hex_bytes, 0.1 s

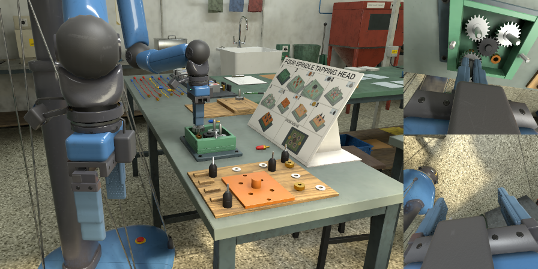R -136 259 420, 0 100 0, -4 0 -100, 94. L -11 328 1075, 0 100 0, 30 0 -95, 9. Base. Camera 415, 0 33 94, 100 0 0

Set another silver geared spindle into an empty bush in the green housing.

800800800800800800000801802820800800800FF6800800800
